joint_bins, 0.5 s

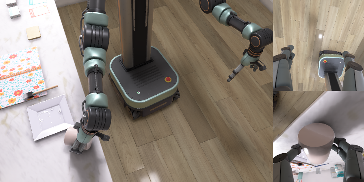R joints 47 27 41 -7 -99 18, 528 -581 791, -28 -34 -90, 76 -65 0, 71, tips 0 -48 145, 12 40 146, -12 41 146. L joints 24 0 77 0 -101 90, 545 238 714, 0 0 -100, 0 -100 0, 126, tips 0 75 145, 12 -74 147, -12 -74 147. Torso joints 650. Camera 957 -555 1685, -48 25 -84, 47 88 0

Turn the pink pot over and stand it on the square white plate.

103 158 163 217 131 127 189 128 123 128 128 139 128 128 138 128 128 128 128 128 128 128 255 128 128 128 128 128 128 128 128 128 128
